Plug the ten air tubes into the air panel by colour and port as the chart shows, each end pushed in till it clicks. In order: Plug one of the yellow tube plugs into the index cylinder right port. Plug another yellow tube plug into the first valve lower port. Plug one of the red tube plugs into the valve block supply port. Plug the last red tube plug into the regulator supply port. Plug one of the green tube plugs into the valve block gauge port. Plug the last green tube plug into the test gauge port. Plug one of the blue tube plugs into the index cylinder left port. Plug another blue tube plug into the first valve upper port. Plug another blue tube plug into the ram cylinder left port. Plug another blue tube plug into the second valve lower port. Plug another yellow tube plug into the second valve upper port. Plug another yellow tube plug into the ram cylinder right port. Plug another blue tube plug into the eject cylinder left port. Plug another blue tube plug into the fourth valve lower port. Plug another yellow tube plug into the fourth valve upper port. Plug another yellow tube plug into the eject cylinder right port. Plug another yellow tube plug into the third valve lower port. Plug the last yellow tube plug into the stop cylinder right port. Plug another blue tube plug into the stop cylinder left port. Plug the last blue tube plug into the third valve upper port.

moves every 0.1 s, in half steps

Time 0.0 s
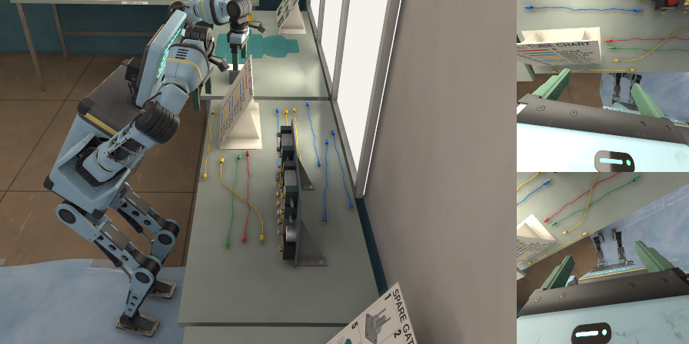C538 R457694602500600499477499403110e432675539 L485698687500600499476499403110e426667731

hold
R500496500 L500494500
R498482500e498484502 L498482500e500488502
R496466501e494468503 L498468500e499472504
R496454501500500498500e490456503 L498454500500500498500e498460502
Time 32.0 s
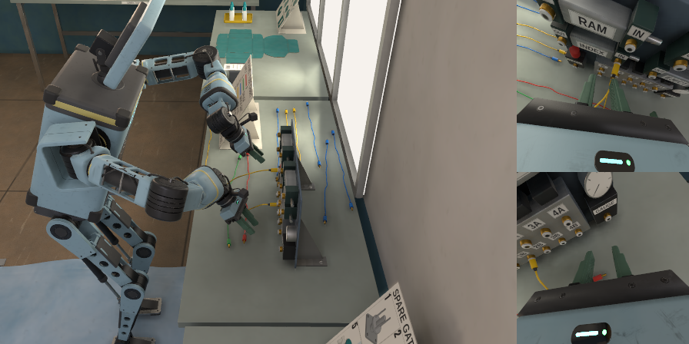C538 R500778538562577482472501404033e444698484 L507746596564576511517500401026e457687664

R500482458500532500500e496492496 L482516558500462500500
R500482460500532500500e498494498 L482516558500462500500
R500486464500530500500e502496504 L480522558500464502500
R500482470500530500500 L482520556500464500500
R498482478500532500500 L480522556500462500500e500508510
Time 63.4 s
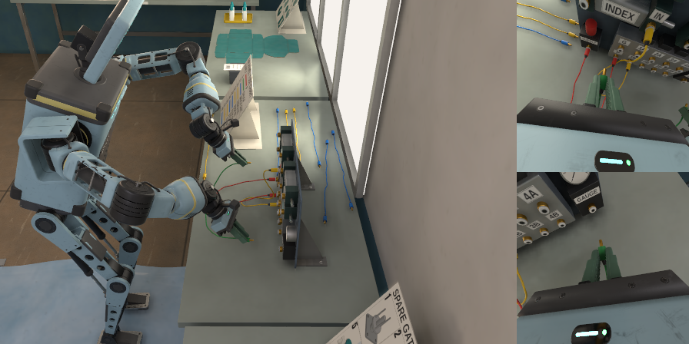C538 R494783532563577489482500402012e422702484 L492757602564576505508500400012e440686670

R538500488500470500500 L550548460500520500500
R544512490500474500500 L560566480500510500500
R548522490500480500500 L558568492e504552474
R540530496500488500500 L548560492e502546470
R532532500 L536544486500500500500e500538466
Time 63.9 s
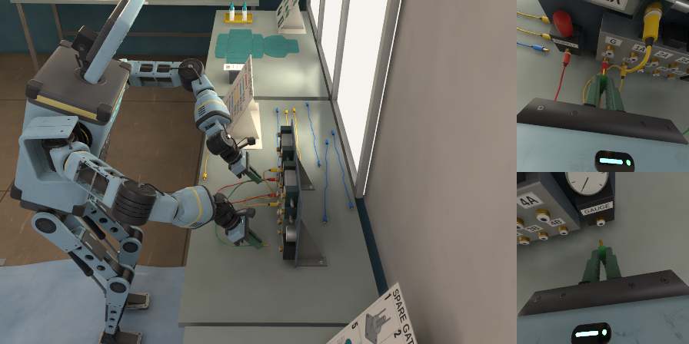C538 R505788530564577501501500400012e422703485 L506774597564577501501500400012e442699662

R522526500 L522528484
R512516500 L514516488
R504506500 L506508494
hold
R500500500
hold
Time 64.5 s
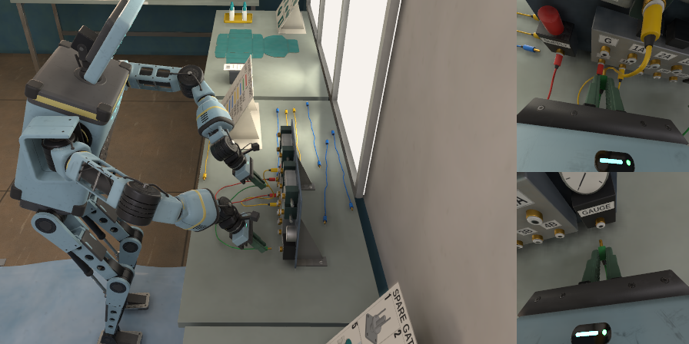C538 R508791530564577501500500400012e425705487 L509777595564577501501500400012e442703657

hold
hold
R510498498
R518494494
R520494492
R516498494e498510500
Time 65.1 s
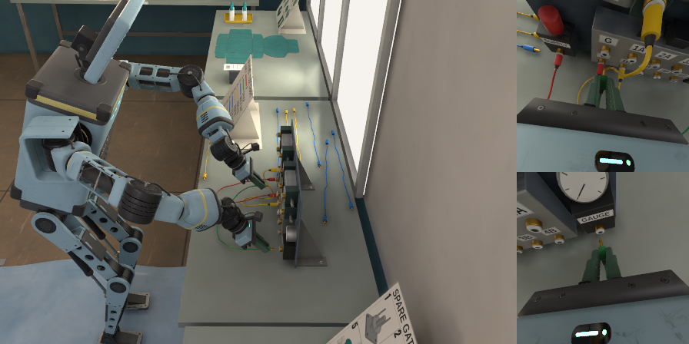C538 R510790529564577501501500400012e425705489 L509777595564577501501500400012e442703657

R512500498e498512500
R510500498e502504504
R512498500e506500508
R514500500e506500508
R514502502e508500510
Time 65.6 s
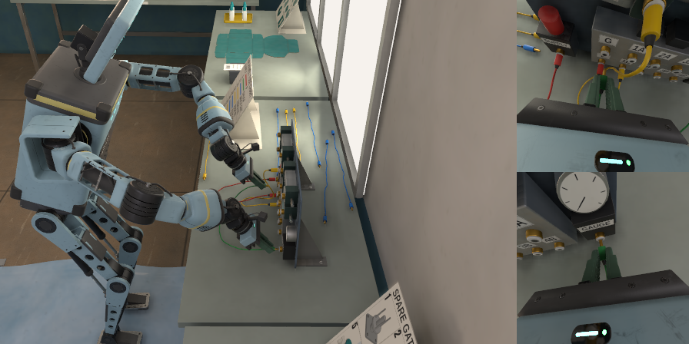C538 R514790528564577501500500400012e426707490 L509777595564577501501500400012e442703657

R514500502
R512500502
hold
hold
hold
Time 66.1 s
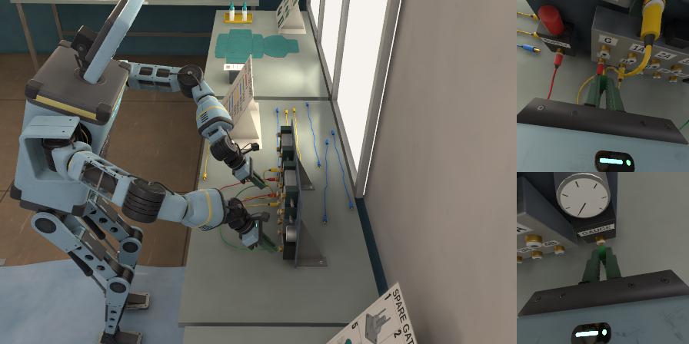C538 R516790528564577500500500400012e427707491 L509776595564577501501500400012e442703657

R516498500502498498500
R524494500502498496500
R530492500500500494500
R536490500500500492500
R536488500500500492500
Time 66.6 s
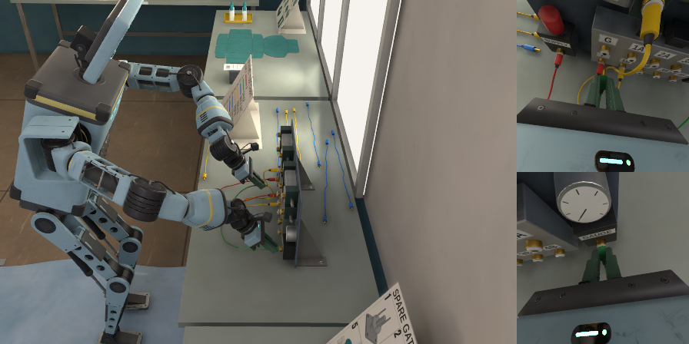C538 R517790528564577501501501400012e428707492 L508776595564577501501500400012e442703657

R538488500
R538486500500500490500
R536488500
R518494498500500492500
R502500496500500496500
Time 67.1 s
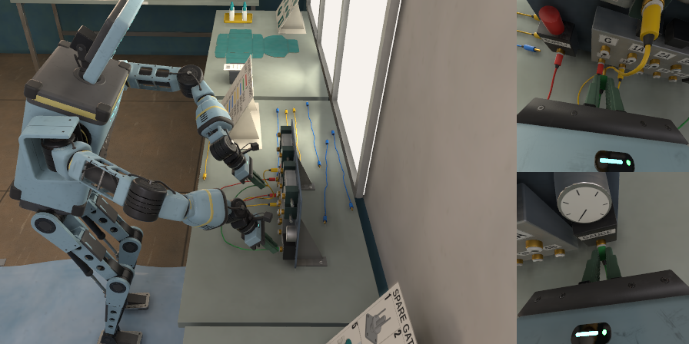C538 R517790528563577501501501400012e428707492 L509776595564577501501500400012e442703657

R498502498
hold
hold
hold
hold
L510498502
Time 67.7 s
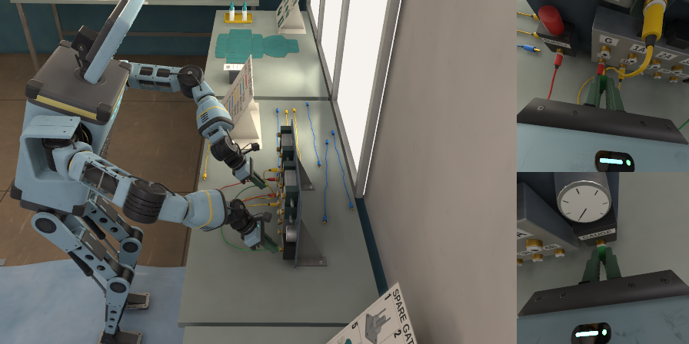C538 R517790528565576501501501400012e427707491 L509777595564577501501500400012e442703657

L518496506
R498500498 L520498506
L516498504
L512498500
L512498500
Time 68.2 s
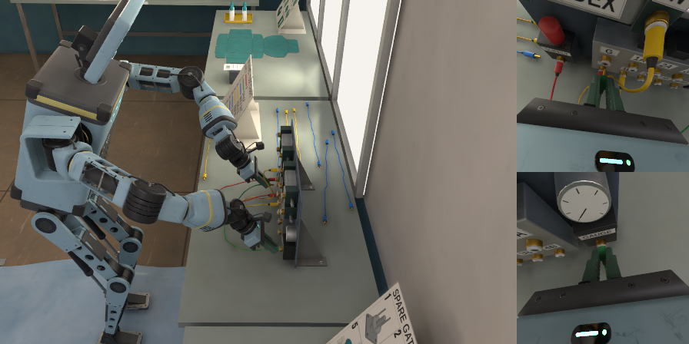C538 R517790528565576501501501400012e427708491 L513776596564577501501500400012e442704657

L512500500
L512500500
L514500500
L514498500
L512500498
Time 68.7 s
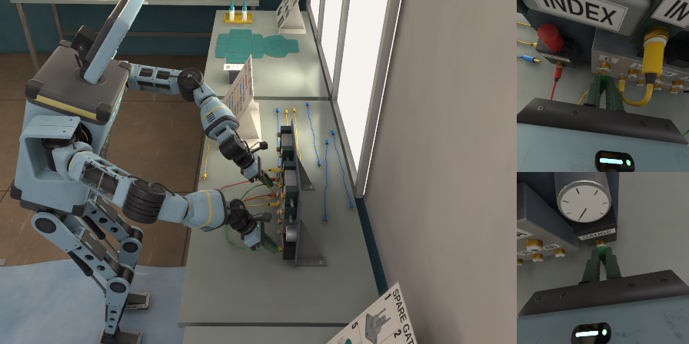C538 R517790528565576501501501400012e427708491 L516776596564577501501500400012e441705655

L506500498
hold
L504500498
R500500500500500500500
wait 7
R500500500500500500514 L506500498
R500500498 L516498500500502496500
R498500498 L524496504
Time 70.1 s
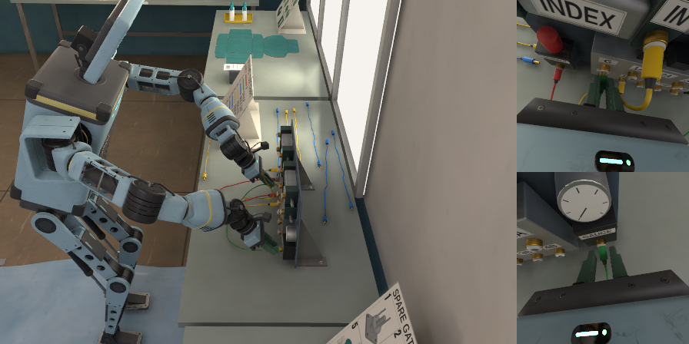C538 R517790528565576501501501400026e427708491 L517776596564577501501500400012e441706655

L530494506498500494500
L536492510498500492500
L540490512500500492500
R504504500 L540490512
hold
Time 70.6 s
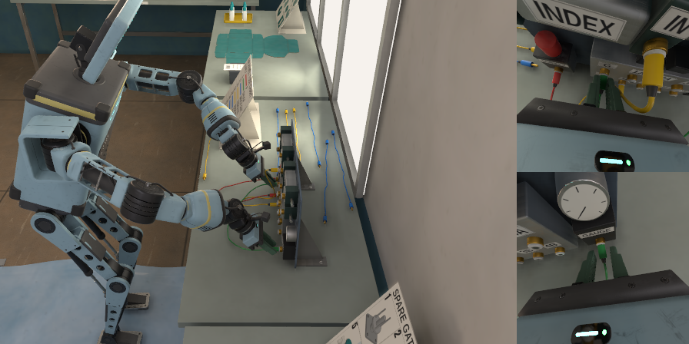C538 R516790528565576501501501400026e427708491 L519776596564577500500499400012e441707654

R506506500500500502500 L536490512
L518494506500498496500
L498498500500498498500
L494500500500498500500
R498502500
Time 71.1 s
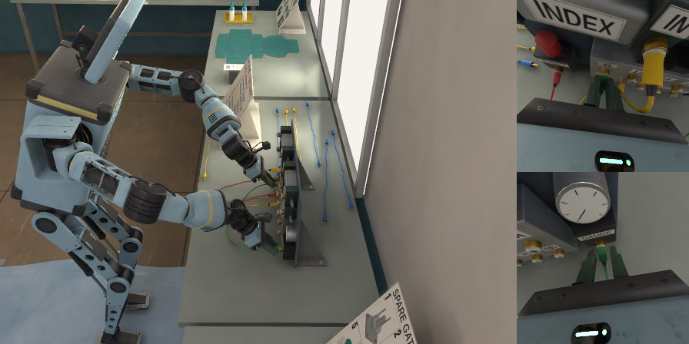C538 R518790528564576501501501400026e427707491 L519776596565576500500500400012e441706655

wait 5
R498498500
hold
hold
hold
L500500500500500500500
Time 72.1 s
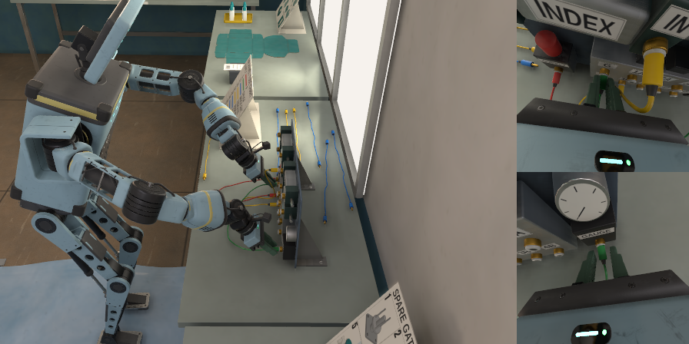C538 R517790528564576501501501400026e427708491 L519776596565576500501500400012e441707655

hold
hold
hold
L498500500500500500514
hold
hold
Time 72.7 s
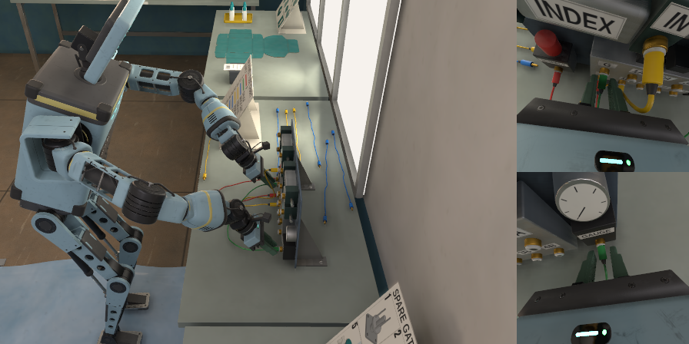C538 R517790528564576501501501400026e427708491 L518776596565576500500499400026e441707655

hold
R498496500 L498496500
R492490500 L486486500500498502500
R484480500 L472472500
R472468500 L460454500
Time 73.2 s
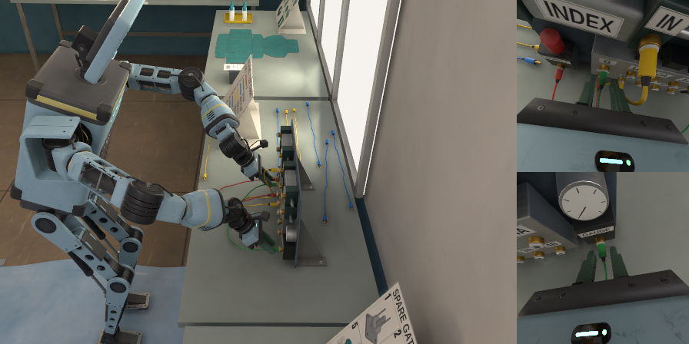C538 R515788528564577501501501400026e426706489 L515773596564577500501500400026e442704657

R464456500500502500500 L450440498
R456448502500508500500 L440426500e500436530
R452444504500514500500 L436422508500496500500e496430532
R450442506500520500500 L440420526500488500500e492434536
R450442508500524500500 L452428546500478502500
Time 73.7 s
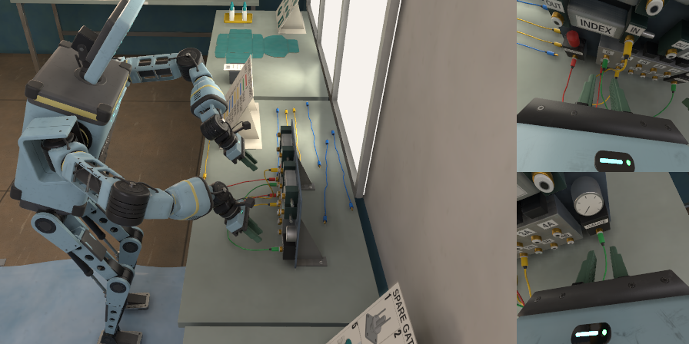C538 R505776528564576496494501400026e419700481 L501756597565576502503499400026e441688667

R450442510500526500500e490472492 L472444566500470502500
R450446510500528502500e496470498 L486462578500464502500
R452446510500528502500e498472500 L490464580500460500500
R452444510500526500500e498472502 L490464580502460500500
R450444508500526500500 L490462580502462500500
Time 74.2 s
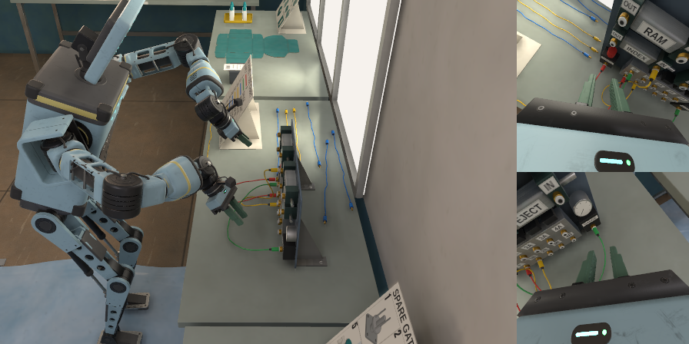C538 R490759531561576479467501406026e417692480 L494742618560577523536500407026e438679676

R452448510500528500500 L488464580500462500500
R454456510500528502500 L486468578500462502500e488478532
R458456512500528502507 L488466574500462500511
R460460510500528502500 L488468568500462500500
R464464510500526500500e514476522 L488470562502462500500
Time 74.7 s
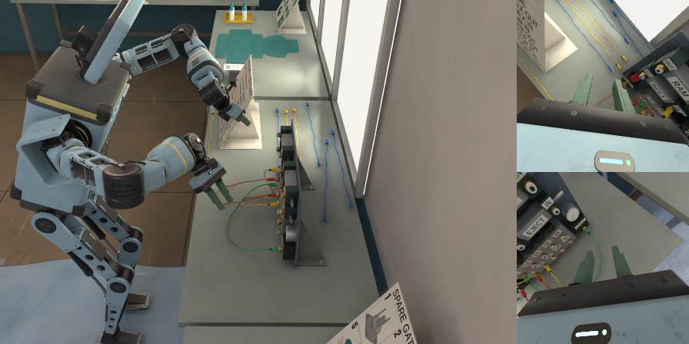C538 R478747533554577466446501416033e419686483 L491733637550577541564499423037e435674685

R466470510500526500500e514476522 L488474560502462500500
R468474510500528500500e516480524 L486478554500462500500
R472480510500528500500 L486480548500462500500e490480506
R476484510500526502500 L486480544500462500500e490472496
R478490510500526502500e516478530 L486486538502464502500e490470488
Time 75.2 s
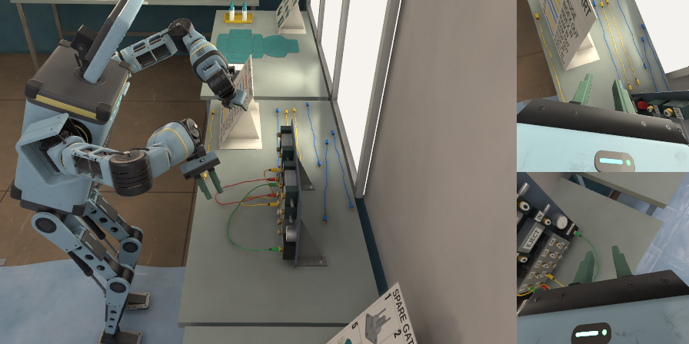C538 R470739535544576453427501432033e423682490 L487726652532577556587500450037e433670687

R480492510500528500500e514464536 L486486534502464500500e490470486
R482496512500528500500e514464538 L484486528500462500500e494482490
R486500512500526500500e514470538 L484492522500462500500e498492490
R488504512500526500500e514472538 L486496518500462500500e498488482
R490508510500528500500e514478536 L486496516500462500500e498490484
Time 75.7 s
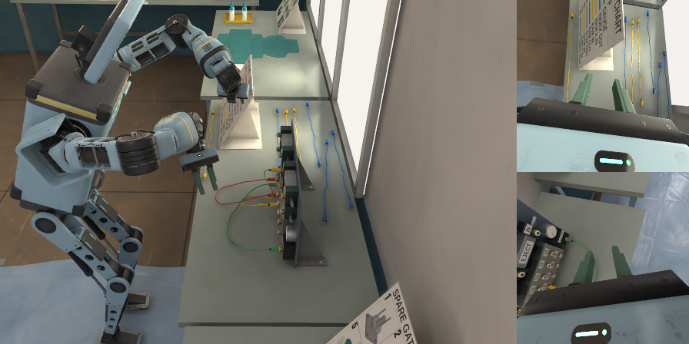C538 R465739538529576442411501455033e427673500 L483724660508577564599500487037e431665684

R490508510500528502500e514488534 L484494514500462500500
R492510512500526502500e512486534 L484498512500464500500
R492508512500526500500e510486534 L486496512500464500500e500492484
R492508512500526500500e510496526 L486496512500464500500e498488484
R492508510502522500500e510504518 L488494510500468500500
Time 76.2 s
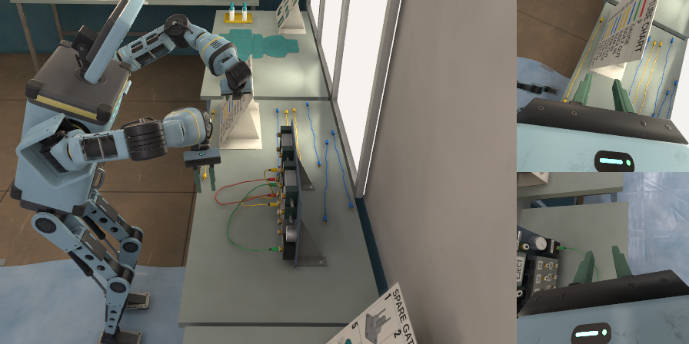C538 R462740541515576437403500477033e430670509 L479722663487577563598500519037e431663680

R492508508502518500500 L490498508500474500500
R496504506500514500500 L492498506500482500500
R498502504500508500500 L494498504502488500500
R498502502500504500500
L500500500500498500500
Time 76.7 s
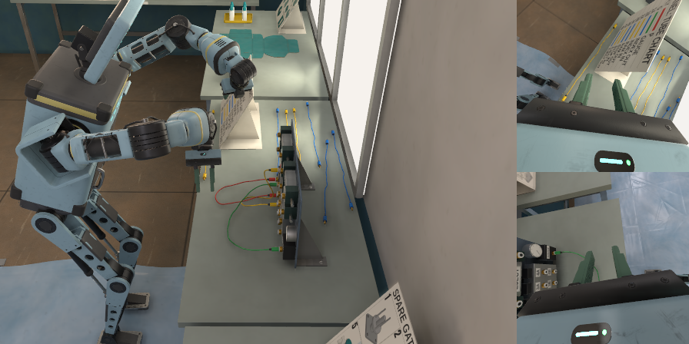C538 R461742543506577436400500491033e432671511 L477722665476576560593500537037e432665680

hold
hold
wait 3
R502502500
hold
R500500500
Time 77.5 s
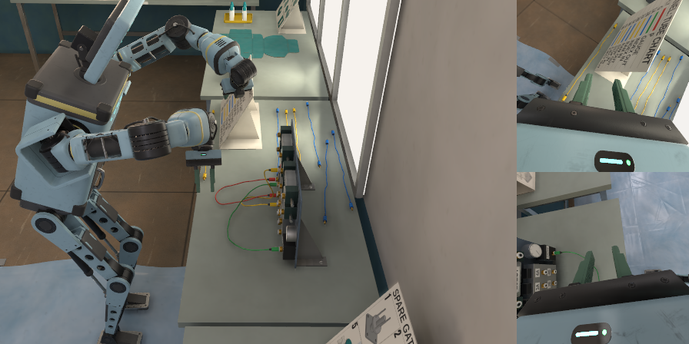C538 R461742543506577436400500491033e432671511 L477722665476576560593500537037e432665680

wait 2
B501501500
B502504500
B503507500
B505510500
B507513500
